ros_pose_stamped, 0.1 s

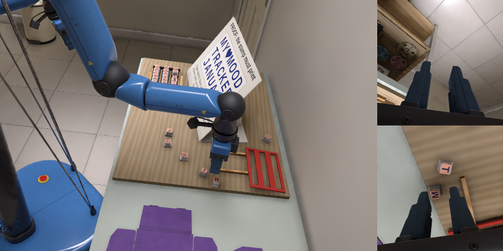R 302 -614 88, 1 0 -100, 82 57 1, 28. L 297 140 127, 25 -7 -97, 23 97 -1, 28. Base. Camera -299 -960 839, 59 46 -67, 69 -71 12
right_pose: {position: {x: 0.3025, y: -0.6140, z: 0.0881}, orientation: {x: 0.461, y: 0.887, z: 0.002, w: 0.005}}
right_gripper: {position: 0.0280}
left_pose: {position: {x: 0.2974, y: 0.1399, z: 0.1267}, orientation: {x: 0.116, y: 0.985, z: -0.018, w: 0.130}}
left_gripper: {position: 0.0278}
base: {forward: 0.0000, left: 0.0000, turn_left: 0.000}

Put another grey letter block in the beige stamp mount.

right_pose: {position: {x: 0.2977, y: -0.6257, z: 0.0708}, orientation: {x: 0.477, y: 0.879, z: -0.001, w: 0.000}}
left_pose: {position: {x: 0.2974, y: 0.1404, z: 0.1267}, orientation: {x: 0.116, y: 0.985, z: -0.018, w: 0.130}}
base: {forward: 0.0000, left: -0.0001, turn_left: 0.000}
